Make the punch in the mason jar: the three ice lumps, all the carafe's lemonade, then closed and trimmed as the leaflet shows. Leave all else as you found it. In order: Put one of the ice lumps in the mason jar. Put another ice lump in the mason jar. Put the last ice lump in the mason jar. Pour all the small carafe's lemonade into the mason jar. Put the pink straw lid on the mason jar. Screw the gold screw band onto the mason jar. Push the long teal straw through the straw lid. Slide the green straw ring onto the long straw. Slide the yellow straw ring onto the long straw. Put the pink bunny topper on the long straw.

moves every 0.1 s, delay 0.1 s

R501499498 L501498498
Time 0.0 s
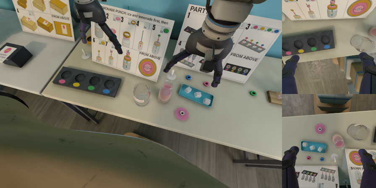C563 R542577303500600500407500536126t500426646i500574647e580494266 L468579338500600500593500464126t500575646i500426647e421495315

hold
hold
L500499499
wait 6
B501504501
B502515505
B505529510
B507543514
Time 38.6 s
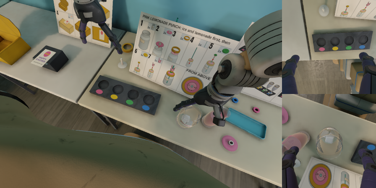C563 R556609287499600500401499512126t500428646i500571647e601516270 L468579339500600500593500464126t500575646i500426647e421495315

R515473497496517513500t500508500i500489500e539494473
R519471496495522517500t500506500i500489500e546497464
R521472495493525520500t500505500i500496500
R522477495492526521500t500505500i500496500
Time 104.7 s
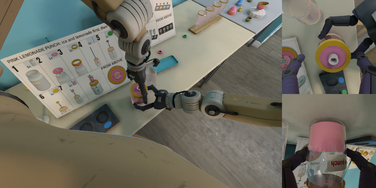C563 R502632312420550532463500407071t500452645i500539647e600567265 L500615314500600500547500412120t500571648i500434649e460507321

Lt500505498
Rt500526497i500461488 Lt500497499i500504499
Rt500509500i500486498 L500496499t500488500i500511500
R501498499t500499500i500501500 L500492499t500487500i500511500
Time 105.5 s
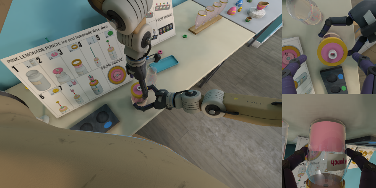C563 R503631312419550532464500407080t500446645i500543647e600566265 L501608314501600500546500411097t500558646i500444646e459503320

R504499498t500498500i500512499 L500472499t500494500i500513497
R508498496i500503499 L500478499t500493500i500512493
R516496493 L500487499t500492500i500513486
R523494490 Lt500492499i500512487
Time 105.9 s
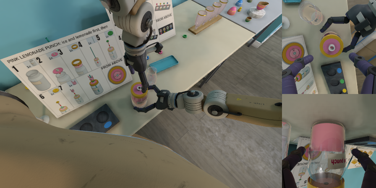C563 R505631311419550532463500407100t500441646i500557646e602566264 L500598315501600500546500411074t500551646i500460642e455496317

R530493488 Lt500492495i500511491
R535491487 Lt500492492i500510496
R538488485 Lt500491489i500506499
R539484484e531480481 Lt500488489i500505500
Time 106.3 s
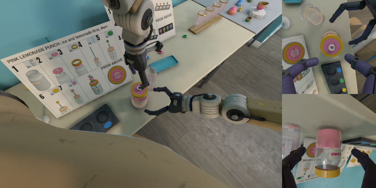C563 R519628306420550532463500407099t500442646i500557646e612562259 L500597314500600500546500411049t500540640i500474631e454495316

R540480484e532476478 Lt500490492i500505500
R541478483e531476474 Lt500492496
R541478483e529477471 Lt500495499
R538478484e525478471 Lt500495500
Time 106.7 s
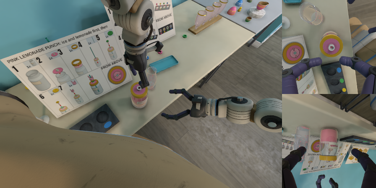C563 R536620300420550532463500407099t500442646i500557646e626554249 L500597314500600500546500411032t500527630i500479631e454495316

R529482487e518484476 Lt500495500
R521487490e512488482 Lt500493498i500506497
R511492496e505493492 Lt500497500i500501500
Lt500497498i500507497
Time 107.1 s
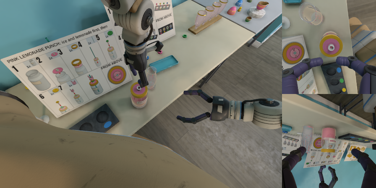C563 R548614295420550532463500407099t500442646i500557646e635546238 L500597315500600500546500411022t500521629i500482629e454495317

Lt500501501i500497502
R498499499 Li500497501
Lt500501501
hold
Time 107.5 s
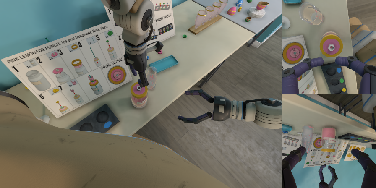C563 R548614295419550532463500407099t500442646i500557646e635546238 L500597315500600500546500411023t500521630i500481630e454495317

L498499499
hold
R498499500
hold
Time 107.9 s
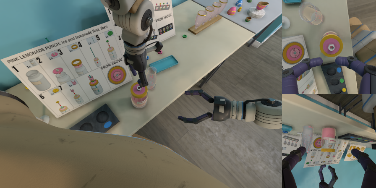C563 R548614295419550532463500407099t500442646i500557646e635546238 L500598315500600500546500411024t500520630i500480630e454495317

hold
hold
R499496499 L499496500
R499490499e501504492 L499490500e498501506
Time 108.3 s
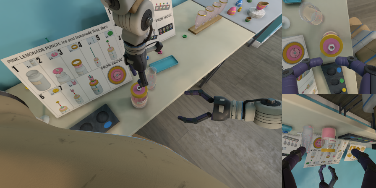C563 R548614295419550532463500407099t500442646i500557646e635546238 L500597314500600500546500411024t500520630i500480630e454495317

R499482500e501504487 L498482499e496499510
R499476499e500498487 L498476499e496494510
R499471499e499493489 L498472499e496490507
R499470499e499491491 L499471499e497489506
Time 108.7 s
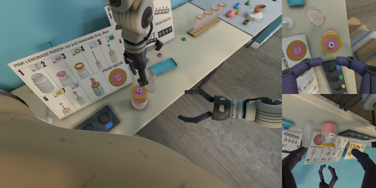C563 R548613296419550532463500407099t500442646i500557646e636552234 L500597315500600500546500411024t500520630i500480630e452499320

R499474500e498491494 L499474499e499490505
R499478500e497493495 L499478499e500492505
R499482499e496495495 L499482500e501495506
R499487499e495498495 L499488500e501499507
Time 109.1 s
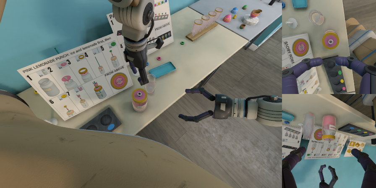C563 R548612296419550532463500407099t500442646i500557646e635558230 L501595316500600500546500411024t500520630i500480630e451505323

Re495503497 Le502504505
L498499499
hold
hold
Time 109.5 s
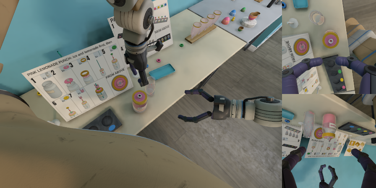C563 R548614296419550532463500407099t500442646i500557646e634562229 L501598316500600500546500411024t500520630i500480630e451509325

hold
B502499495
B508496482
B517493465
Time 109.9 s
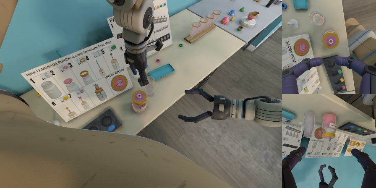C563 R548614296419550532463500407099t500442646i500557646e634562229 L501597316500600500546500411024t500520630i500480630e451509325

B523490452
B524489450
B520490459
B512494474
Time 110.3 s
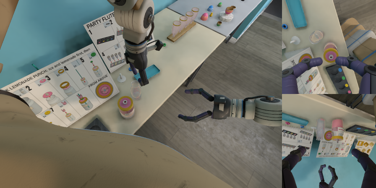C563 R548614296419550532463500407099t500442646i500557646e633562229 L501598316500600500546500411024t500520630i500480630e448509322

hold
hold
hold
hold
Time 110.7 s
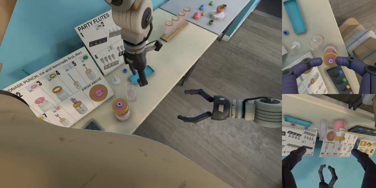C563 R548614296419550532464500407099t500442646i500557646e634562229 L500597316501600500546500411024t500520630i500480630e451509325

hold
hold
hold
hold
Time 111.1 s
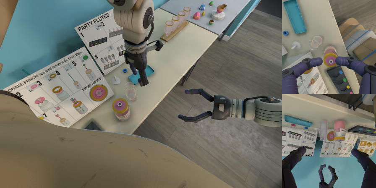C563 R548614296419550532464500407099t500442646i500557646e634562229 L500598316500600500546500411024t500520630i500480630e451509325

hold
hold
L498498501500496500500
L496497504499492499500e495496499
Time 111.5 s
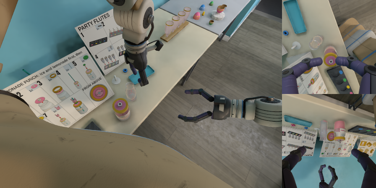C563 R548614296419550532463500407099t500442646i500557646e634562229 L501597316500600500547500412024t500520630i500480630e451509325

L494496508498485498500e489493499
L492494512497477497500
L491493516496471497500
L489493519496467497500
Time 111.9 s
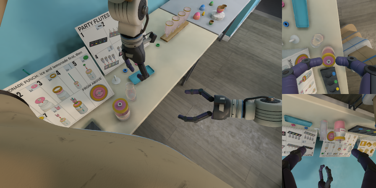C563 R548614296419550532463500407099t500442646i500557646e634562229 L498596320504600497568496427024t500520630i500480630e446507325

L489492520496465497500
L489492518496466497500
L489492518495466497500
L488493518495465497500
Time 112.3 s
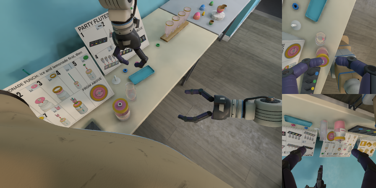C563 R548614296419550532463500407099t500442646i500557646e634562229 L494593328510599494595488470024t500520630i500480630e437510326

L487493518495466497500
L485494517494467497500e479503498
L483494518493466497500e478497495
L482494517493466497500e479499495
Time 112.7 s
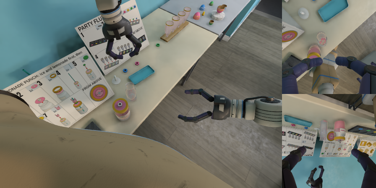C563 R548614296419550532463500407099t500442646i500557646e634562228 L489591336518598492597484520024t500520630i500480630e427512325

L481494517493466497500
L481495516492466497500
L481496516492466497500
L481495516492466498500
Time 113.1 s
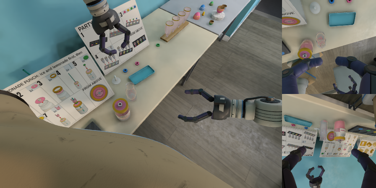C563 R548614296419550532463500407099t500442646i500557646e634562228 L482589344527596492573485566024t500520630i500480630e417513323

L480496515492467498500
L478497514491466497500
L476497513490467497500
L475497512489468496500
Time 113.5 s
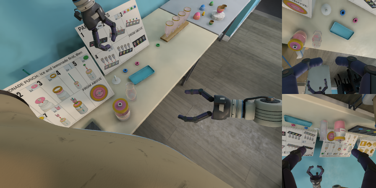C563 R548614296419550532463500407099t500442646i500557646e634562228 L473588351534594495532494594024t500520630i500480630e408517321

L475498511489467496500
L474499511489467496500
L474499511489468497500e483504490
L474498510489468497500
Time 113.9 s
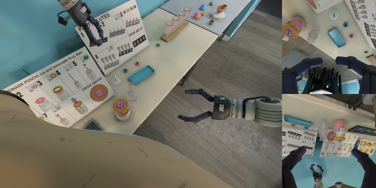C563 R548614296419550532463500407099t500442646i500557646e634562228 L462588356541591498484510598024t500520630i500480630e400521317

L474498509489468496500
L473499508488467495500
L471501506487468495500
L470502504487469495500
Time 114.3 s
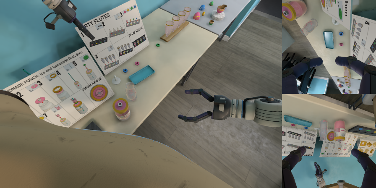C563 R548614296419550532463500407099t500442646i500557646e635562229 L451588361547588503443528577024t500520630i500480630e392524312

L469502503487468494500
L470502502487469494500
L470501502487469494500
L469502501487468494500
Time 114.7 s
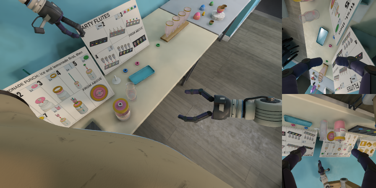C563 R548614296419550532463500407099t500442646i500557646e635562229 L438589363552585509419546537024t500520630i500480630e385528305

L469502500487468493500
L469503499486469492500
L469504497486470492500
L468504495486470492500
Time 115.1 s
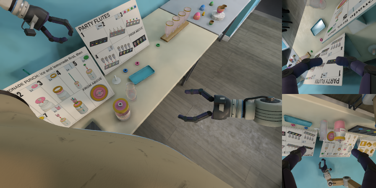C563 R549614296419550532464500407099t500442646i500557646e635562229 L425591363555582517419557488024t500520630i500480630e379532298

L467505492485469491500
L467505491486469490500
L468505490486470490500
L468505490486470490500
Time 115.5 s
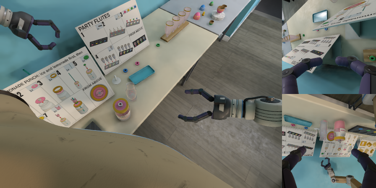C563 R549614296419550532464500407099t500442646i500557646e635562229 L411593361557578525444560443024t500520630i500480630e374534289

L469506490486471490500
L469506489486471489500
L468507486486470489500e494509480
L469507483487470488500
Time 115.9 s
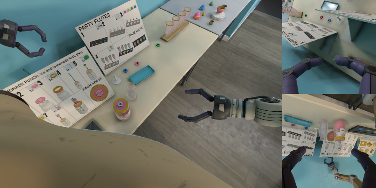C563 R549614296419550532463500407099t500442646i500557646e635562229 L397596357556575534484550415024t500520630i500480630e371536281

L470508480487470487500
L470509479487471486500
L470509478487471486500
L470509478487471486500
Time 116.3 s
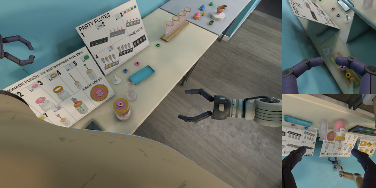C563 R549614296419550532463500407099t500442646i500557646e635562229 L384601350554572544532531410024t500520630i500480630e368541270

L472509479487472486500
L474509481488474487500
L480509485491480491500
L486510488494486494500
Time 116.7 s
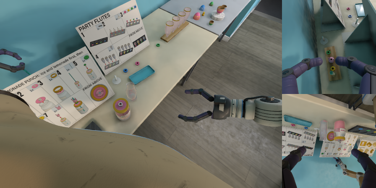C563 R549614297419550532463500407099t500442646i500557646e635562229 L372605342549570551568506427024t500520630i500480630e368545262

L493509493497492497500
L497506497498497499500
hold
L500500499500500500500
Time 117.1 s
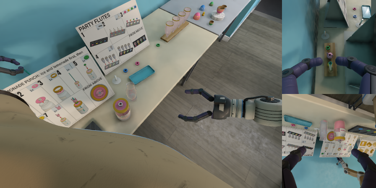C563 R549614297419550532463500407099t500442646i500557646e635562229 L369609340547571553575500434024t500520630i500480630e368547260

hold
L501498498
hold
hold
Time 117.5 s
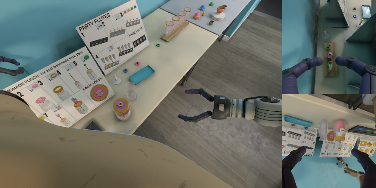C563 R549614297419550532463500407099t500442646i500557646e635562229 L369609340547571553575500434024t500520630i500480630e368547260

L501501498
L502505497
L502510496
L502515496
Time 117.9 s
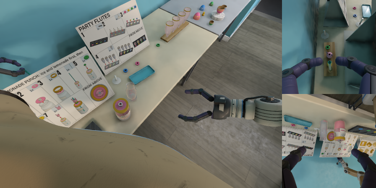C563 R549614297419550532463500407099t500442646i500557646e635562229 L369611339547571553575500434024t500520630i500480630e368548259

L502519497
L502519497
L501515498
L500510498
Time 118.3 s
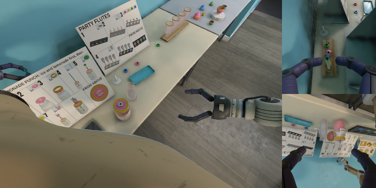C563 R549614297419550532463500407099t500442646i500557646e635562229 L370620338547571553575499434024t500520630i500480630e369551259

L500506499
L501502499
hold
hold
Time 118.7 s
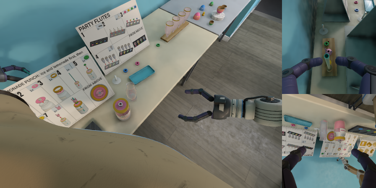C563 R549614297419550532463500407099t500442646i500557646e635562229 L370622339547571553575500434024t500520630i500480630e369552260

hold
hold
hold
L502498498
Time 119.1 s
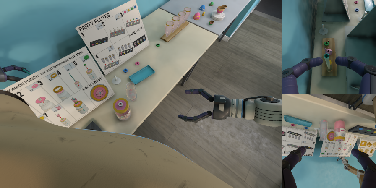C563 R549614297419550532463500407099t500442646i500557646e635562229 L370622339547571553575500434024t500520630i500480630e369552260

hold
hold
hold
Lt500494500i500505500
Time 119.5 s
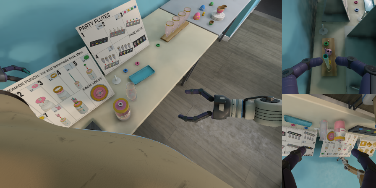C563 R549614297419550532463500407099t500442646i500557646e635562229 L370622338547571553575500434024t500520630i500480630e369552260

hold
Li500505500
Lt500497500i500505500
Lt500498500i500505500
